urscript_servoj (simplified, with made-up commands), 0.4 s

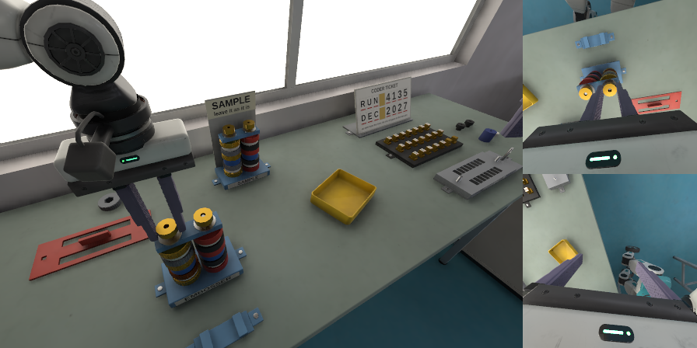R joints 158 68 -121 106 -57 115 -49, 328 -367 1172, 0 0 -100, -100 3 0, 128. L joints 132 33 -118 114 122 -75 88, 381 127 1027, 0 0 -100, -33 94 0, 31. Torso joints 351. Base. Head -4 41. Camera 154 -6 1327, 75 -6 -66, -8 -100 0
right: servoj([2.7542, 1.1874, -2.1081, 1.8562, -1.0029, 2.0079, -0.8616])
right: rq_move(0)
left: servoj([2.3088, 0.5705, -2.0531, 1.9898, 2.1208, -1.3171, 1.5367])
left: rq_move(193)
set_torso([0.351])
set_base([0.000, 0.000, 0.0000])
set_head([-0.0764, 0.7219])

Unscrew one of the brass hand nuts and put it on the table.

right: servoj([2.7554, 1.1877, -2.1075, 1.8564, -1.0024, 2.0086, -0.8614])
left: servoj([2.4404, 0.5008, -2.2032, 1.9838, 2.2346, -1.2174, 2.3866])
left: rq_move(216)
set_base([0.000, 0.000, -0.0003])
